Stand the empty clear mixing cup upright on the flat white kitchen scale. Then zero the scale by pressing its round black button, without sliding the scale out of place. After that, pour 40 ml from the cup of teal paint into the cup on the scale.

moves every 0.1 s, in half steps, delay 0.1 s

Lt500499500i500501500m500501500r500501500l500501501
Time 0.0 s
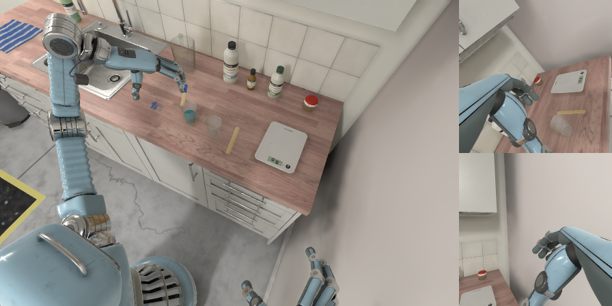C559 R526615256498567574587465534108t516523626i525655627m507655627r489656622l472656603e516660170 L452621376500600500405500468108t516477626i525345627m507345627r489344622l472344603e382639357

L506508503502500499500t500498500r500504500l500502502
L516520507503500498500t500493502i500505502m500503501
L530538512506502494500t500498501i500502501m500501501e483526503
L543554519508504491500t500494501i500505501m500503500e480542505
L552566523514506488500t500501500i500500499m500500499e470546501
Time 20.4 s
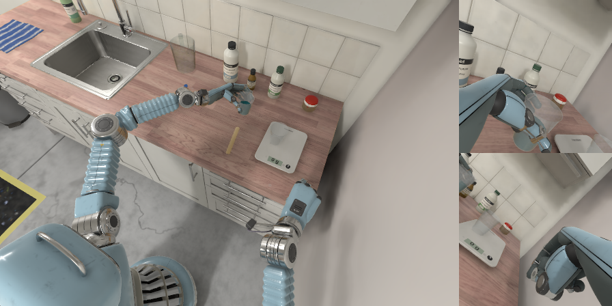C559 R561669316528592526547463580000t523581582i519590628m507569581r490563572l479561563e522664202 L523673415574546451444503417065t516454628i525372627m506372627r489376622l473373607e404661367

L567486480530502513500
L558484473534502515500
L549486469534502515500
L541486467534500515500
L536486466532500516500
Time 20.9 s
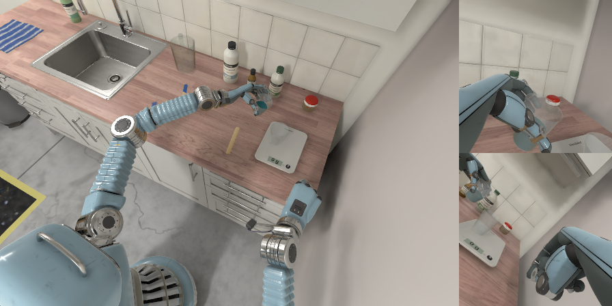C559 R561669316528592526547463580000t523581582i519590628m507569581r490563572l479561563e522665202 L540671411566566465441517421065t516454628i525372627m506372627r489376622l473373607e419661367

Rm499500500 L532484463531500514500
L526488462530500512500
L521488465529500511500
L514490469525500511500
Ri501500500 L512492472519502510500
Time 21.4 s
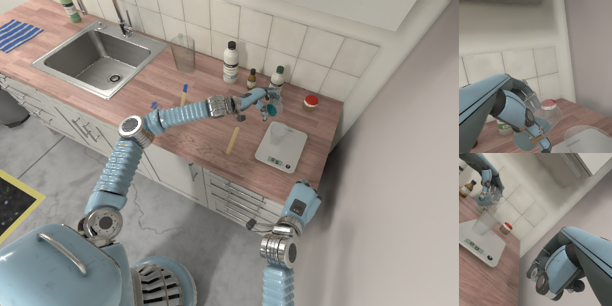C559 R561669316528592526547463580000t523581582i519590628m506569581r490563572l479561563e522665202 L547668402556582488438532428065t516454628i525372627m506372627r489376622l473373607e425661367

L510494478516502507500
L506494483512500505500
L503496489509500504500
L501496495
hold
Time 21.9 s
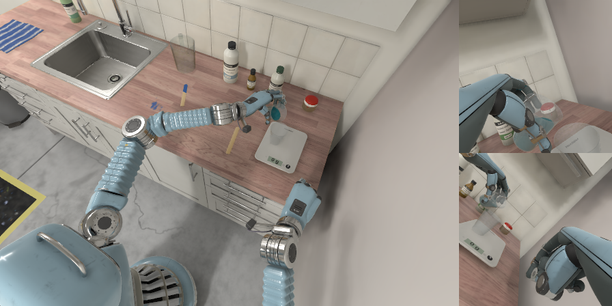C559 R561669316528592526547463580000t523581582i520590628m506569581r490563572l479561563e522665202 L549667398550586500435537433065t516454628i525372627m506372627r489376622l473373607e428660366

hold
Ri499500500m501500500 L499498498
hold
hold
L498498497
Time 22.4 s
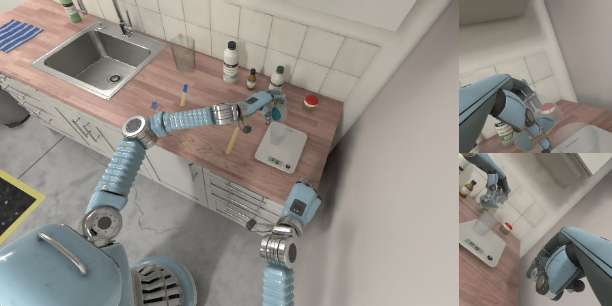C559 R561669316528592526547463580000t523581582i519590628m507569581r490563572l479561563e522665202 L550667398550587500435537434065t516454628i525372627m506372627r489376622l473373607e428660366

hold
hold
Lt501496500i499504500
hold
hold
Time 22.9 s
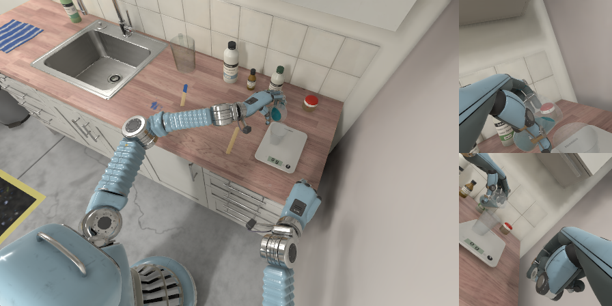C559 R561669316528592526547463580000t523581582i519590628m507569581r490563572l479561563e522665202 L549667397550587500435537434065t516454628i525372627m506372627r489376622l473373607e428660366

hold
hold
hold
hold
hold
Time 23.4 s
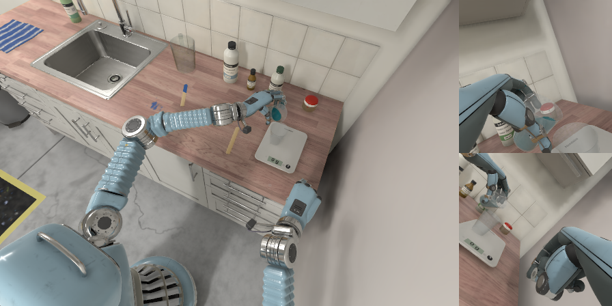C559 R561669316528592526547463580000t523581582i519590628m507569581r490563572l479561563e522665202 L549667397550587500435537434065t517453628i524372627m506372627r489376622l473373607e428660366

hold
L501496497505500501500
L501496495510500506500
L502494492513500506500
L502494492516500507500
